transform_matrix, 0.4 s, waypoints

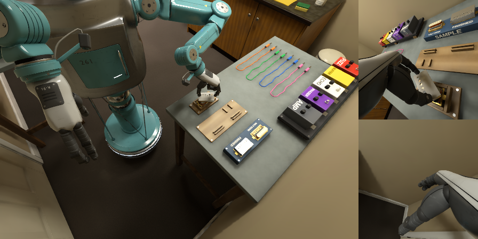R 552 -32 349, 0 0 -100, 100 0 0, 96, tips 15 -12 123, 21 106 124, 4 106 125. L 365 404 85, 1 0 -100, -39 -92 -1, 39, tips 14 -9 125, 15 -81 125, 6 -44 66. Base. Camera 795 92 700, -49 20 -85, 37 93 1
right matrix: 0.001 1.000 0.000 0.552 1.000 -0.001 -0.001 -0.032 -0.001 0.000 -1.000 0.349; gripper: 0.096; thumb: 0.015 -0.012 0.123; index: 0.021 0.106 0.124; middle: 0.004 0.106 0.125
left matrix: 0.921 -0.388 0.007 0.365 -0.388 -0.921 0.003 0.404 0.006 -0.006 -1.000 0.085; gripper: 0.039; thumb: 0.014 -0.009 0.125; index: 0.015 -0.081 0.125; middle: 0.006 -0.044 0.066
base: 0.000 0.000 0.000

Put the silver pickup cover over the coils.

right matrix: 0.001 1.000 0.000 0.552 1.000 -0.001 0.000 -0.033 0.000 0.000 -1.000 0.349
left matrix: 0.993 -0.119 0.002 0.352 -0.119 -0.993 0.001 0.400 0.002 -0.001 -1.000 0.079; gripper: 0.024; thumb: 0.015 -0.012 0.124; index: 0.015 -0.079 0.125; middle: 0.006 -0.044 0.067
